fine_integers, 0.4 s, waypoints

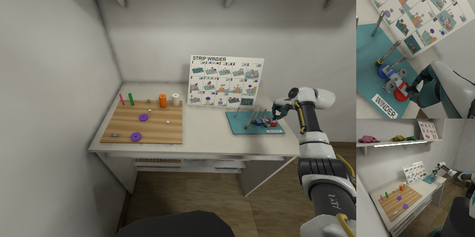R 546 -615 73, 1 -16 -99, 100 8 0, 6, tips 15 31 124, 16 59 125, 7 45 63, -10 43 56, -22 42 51. Base. Head -8 43. Camera 101 -18 598, 68 -10 -72, -14 -99 0
54591,-61515,7251,20472,22226,-1699,583,1524,3128,12406,1566,5910,12536,652,4513,6288,-1004,4272,5586,-2190,4202,5098,0,0,0,-1405,7519

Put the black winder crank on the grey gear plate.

54542,-61528,6297,20470,22215,-1694,0,1600,3981,12170,1663,5129,12303,648,4512,6274,-1015,4297,5563,-2137,4163,5095,11,3,-3,-1408,7517
